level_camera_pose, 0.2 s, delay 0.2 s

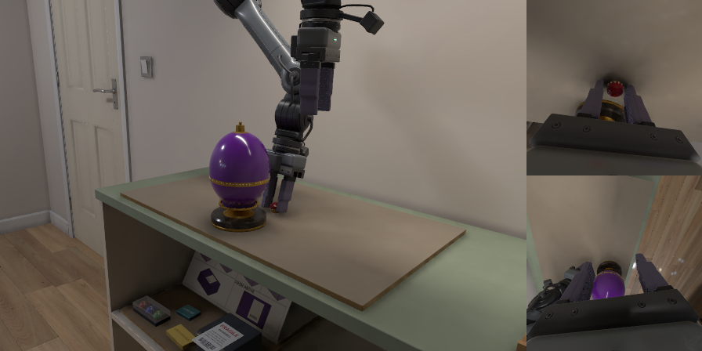R 92 62 708, 0 100 0, -40 0 -91, 70. L 34 307 894, -18 97 -19, 72 0 -69, 36. Base. Camera 335, 1 26 97, 100 -2 0
R523516427500600500460500409070 L508577474482597481572500431036 B500500500

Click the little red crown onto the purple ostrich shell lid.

L508577473482597481572500431021
